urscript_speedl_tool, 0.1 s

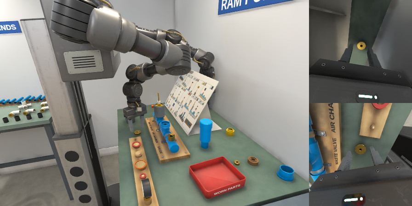R -121 455 777, 0 100 0, -82 0 -57, 53. L 306 451 1038, 0 100 0, 98 0 21, 44. Base. Camera 491, -2 38 92, 100 6 0

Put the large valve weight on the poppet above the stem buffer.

speedl(in_tool([0.000, 0.000, 0.032, 0.00, 0.00, 0.00]), a=5) # right
rq_move(132) # right
speedl(in_tool([0.000, 0.000, 0.000, 0.00, 0.00, 0.00]), a=5) # left
rq_move(154) # left
set_base([0.000, 0.000, 0.00])
